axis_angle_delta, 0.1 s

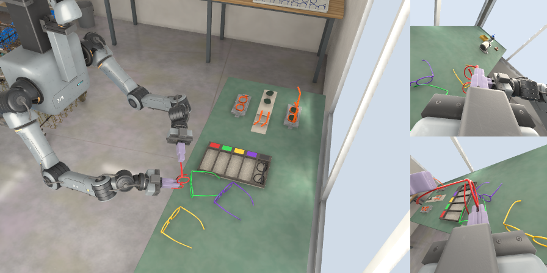R 701 -163 156, 77 55 -32, 47 -83 -31, 4. L 699 -105 252, 47 -83 -30, -77 -55 31, 0. Base. Camera 1146 -920 1262, -28 66 -69, 91 41 2

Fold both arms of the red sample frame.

right position: 0.0 0.0 0.0; gripper: 0.0
left position: -1.0 -1.2 -4.3; rotation: -0.57 -0.67 0.48 0.1
